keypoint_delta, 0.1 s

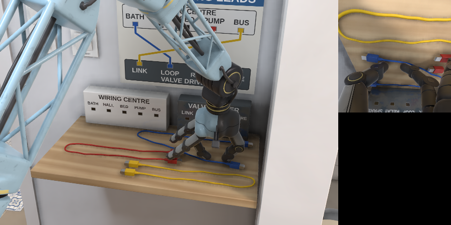R 134 601 960, 6 96 28, -98 0 19, 27, tips 0 -27 176, 30 122 159, 0 24 178, -30 124 157. Camera 626, 0 44 90, 100 -1 0

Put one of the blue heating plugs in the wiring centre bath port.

R500498500495501500503500499t500500500i500503497m500500500r500501499
